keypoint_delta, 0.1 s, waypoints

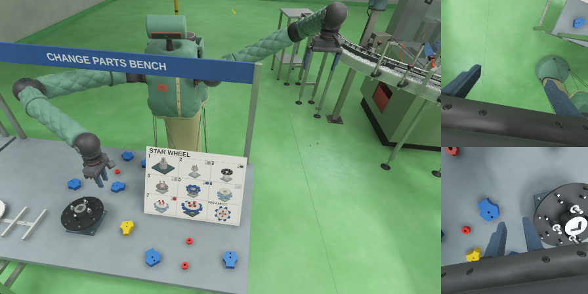R -476 837 718, 0 100 0, -14 0 -99, 29. L 442 456 1063, 0 100 0, -100 0 5, 110. Base. Camera 970, 2 66 75, 100 -3 0

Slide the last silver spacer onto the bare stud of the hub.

R523509600500500500499499500 L500500500500501500500500500 B500501500
